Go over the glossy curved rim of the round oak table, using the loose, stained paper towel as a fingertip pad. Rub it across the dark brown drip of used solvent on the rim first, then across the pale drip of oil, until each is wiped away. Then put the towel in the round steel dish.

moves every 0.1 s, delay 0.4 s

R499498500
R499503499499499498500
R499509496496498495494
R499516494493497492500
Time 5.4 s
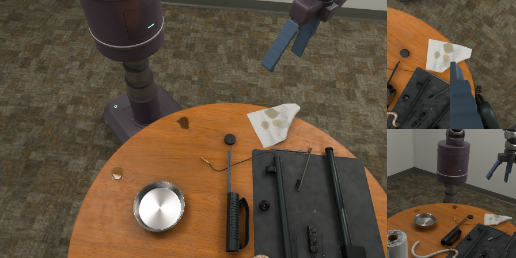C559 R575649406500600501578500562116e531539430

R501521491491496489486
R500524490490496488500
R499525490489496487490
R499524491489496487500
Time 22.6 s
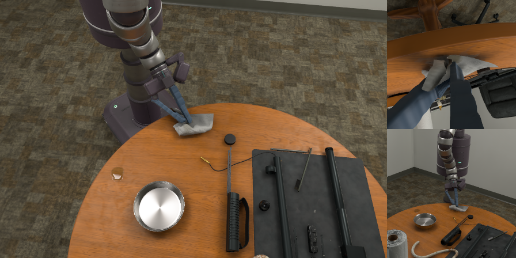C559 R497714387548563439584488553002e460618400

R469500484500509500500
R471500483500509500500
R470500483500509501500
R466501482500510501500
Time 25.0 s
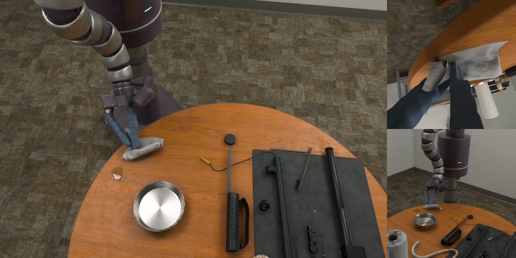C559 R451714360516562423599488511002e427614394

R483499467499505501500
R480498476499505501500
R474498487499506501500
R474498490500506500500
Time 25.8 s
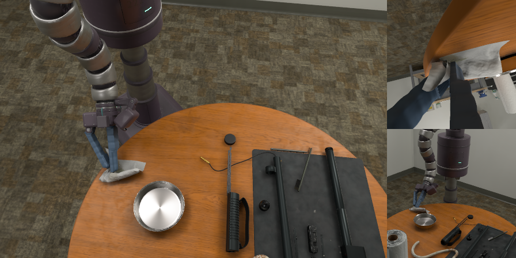C559 R434714339506560420599487499002e423610388

R523498494500496500500
R523499509500496500500
R518499520500497500500
R509499525501498500500
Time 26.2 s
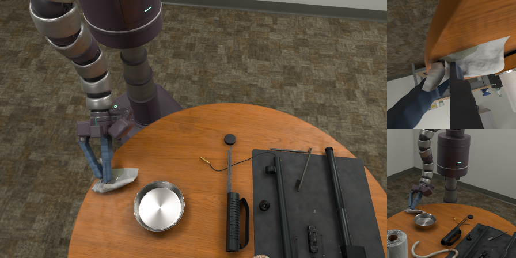C559 R432714329505559419599488498002e424609385

R499500524
R491500517500501499500
R484501506500503499500
R482500493500503500500
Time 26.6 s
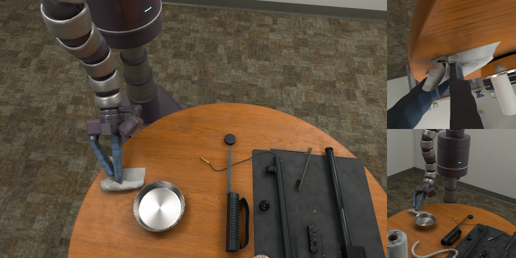C559 R440714334509559420599488502002e430610385

R483500482500503501500
R489500477
R497499478
R504498486499500500500
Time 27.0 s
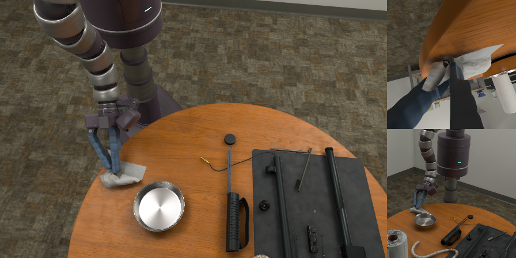C559 R437714338508559420599487500002e425611388

R511498498499499500500
R515499511500498500500
R516499521501497500500
R511500524
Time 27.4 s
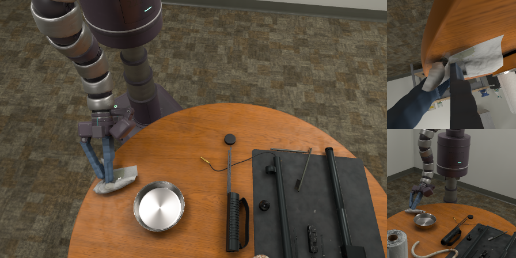C559 R433714329506559420599488498002e425609385

R504500521
R495500515500500500500
R486500505501502500500
R482500493500503500500
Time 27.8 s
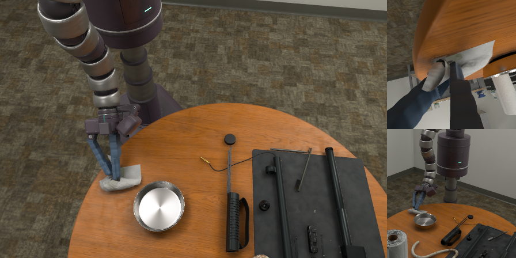C559 R439714335508560420599488501002e428609386

R481500482500504500500
R487500477499503500500
R497499477499501501500
R509499484500499501500
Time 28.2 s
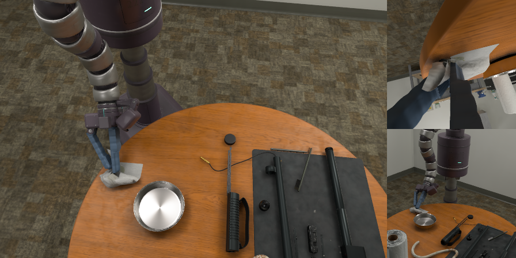C559 R436714338507560420599488500002e425610388

R519498495500497500500
R523499508500496500500
R520499518500496500500
R510499525
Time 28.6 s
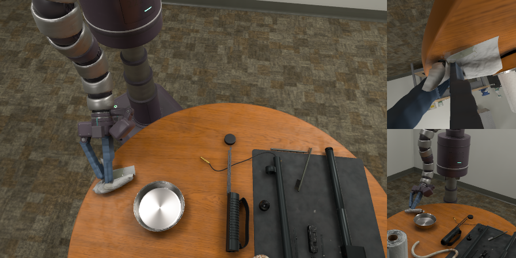C559 R433714329506559419599488498002e424610385

R497500526501500500500
R485500519501502500500
R476500510500505499500
R474500497500505500500
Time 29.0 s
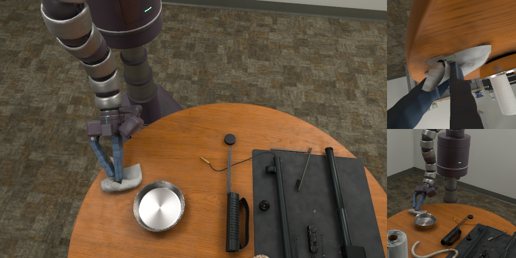C559 R441714333509559420599488503002e430609385

R478500484500504500500
R488500476
R502499474499500501500
R516498480499498501500
